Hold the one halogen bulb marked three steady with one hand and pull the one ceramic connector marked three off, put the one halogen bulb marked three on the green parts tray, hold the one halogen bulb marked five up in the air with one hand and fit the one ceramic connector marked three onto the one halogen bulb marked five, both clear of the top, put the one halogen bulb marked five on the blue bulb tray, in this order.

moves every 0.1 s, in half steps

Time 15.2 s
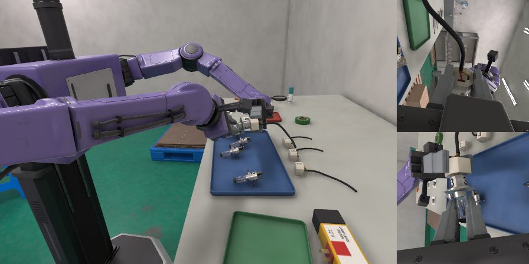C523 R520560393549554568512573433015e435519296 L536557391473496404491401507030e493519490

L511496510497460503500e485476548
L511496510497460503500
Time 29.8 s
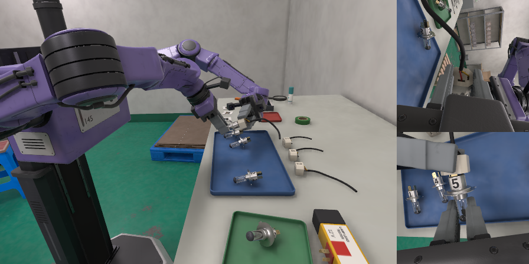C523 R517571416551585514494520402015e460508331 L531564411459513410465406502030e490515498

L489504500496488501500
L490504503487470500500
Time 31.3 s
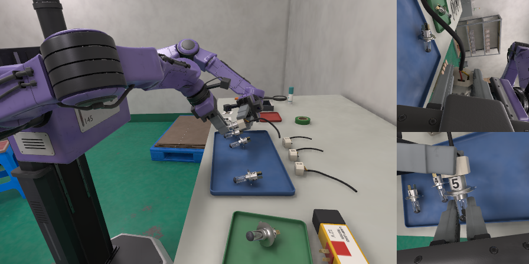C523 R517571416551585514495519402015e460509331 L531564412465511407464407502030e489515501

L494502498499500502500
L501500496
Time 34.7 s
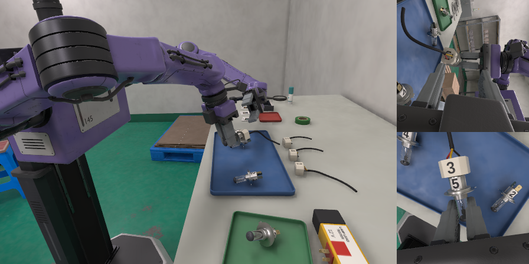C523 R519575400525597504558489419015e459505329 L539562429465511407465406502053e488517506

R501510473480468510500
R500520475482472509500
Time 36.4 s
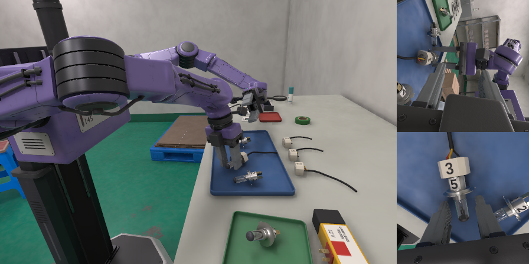C523 R519591395518598497573485434038e462511332 L539562429465511407465406502053e488517506

R498490499
R494480498
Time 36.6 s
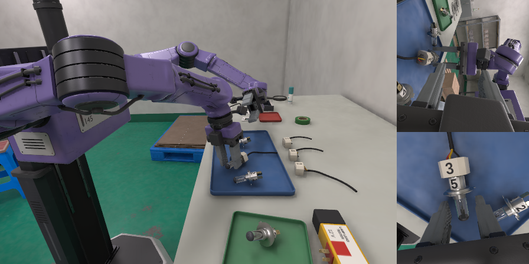C523 R519590395518598497573485434038e462511332 L539562429465511407465406502053e488517506

R486460497501500498500
R477440494502498494500
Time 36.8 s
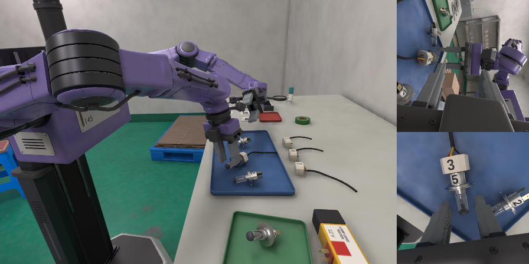C523 R517586394519598498573484434038e461509331 L539562429465511407465406502053e488517506

R465420490508498490500
R454412486512496485500
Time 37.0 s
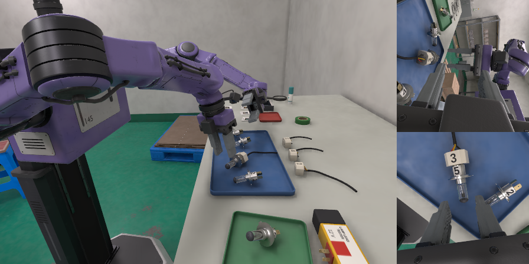C523 R514578394523597501573483434038e458505327 L539562429465511407465406502053e488517506

R446410483515496482500
R446414483517496481500
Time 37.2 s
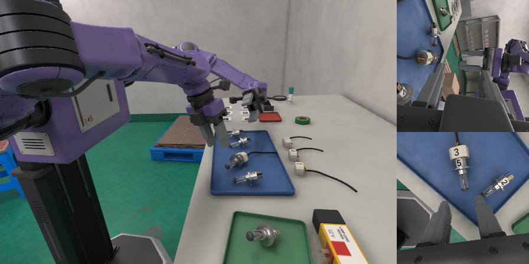C523 R509570392529595506573482434038e452501320 L539562429465511407465406502053e488517506

R456434487514498484500
R471456492510498489500
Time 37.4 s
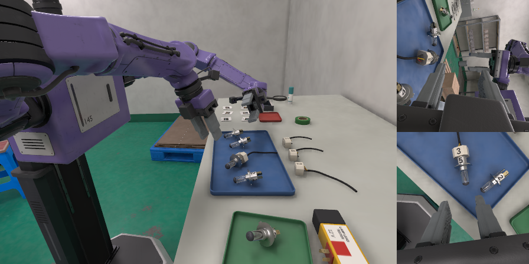C523 R504564391535593511572481434038e446499313 L539562429465511407465406502053e488517506

R486478497
hold
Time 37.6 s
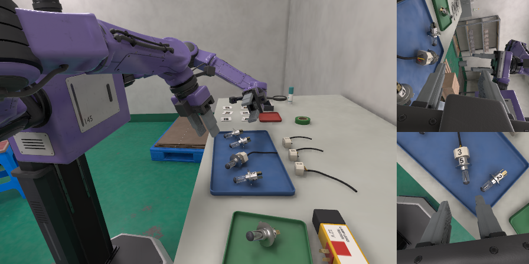C523 R504562390536593512572481434038e444499311 L539562429465511407465406502053e488517506

hold
hold
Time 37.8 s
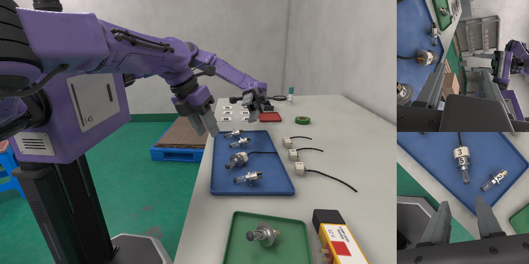C523 R504562391535593512572481434038e444499311 L539562429465511407465406502053e488517506

hold
hold
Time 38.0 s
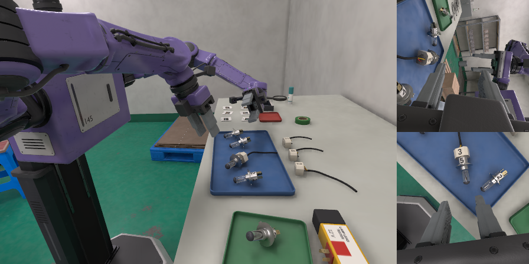C523 R504562390535593512572481434038e444499311 L539562429465511407465406502053e488517506

hold
hold
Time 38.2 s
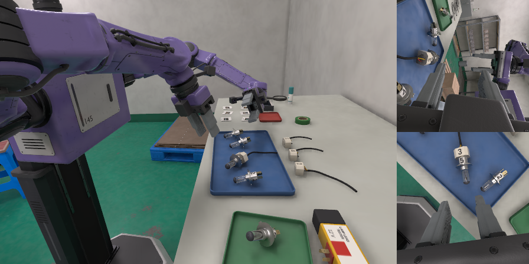C523 R504562390535593512572481434038e444499311 L539562429465511407465406502053e488517506

hold
hold
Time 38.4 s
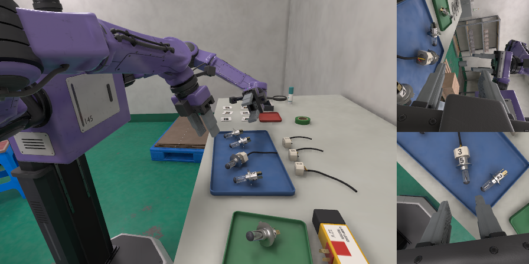C523 R504562390535593512572481434038e444499311 L539562429465511407465406502053e488517506

done
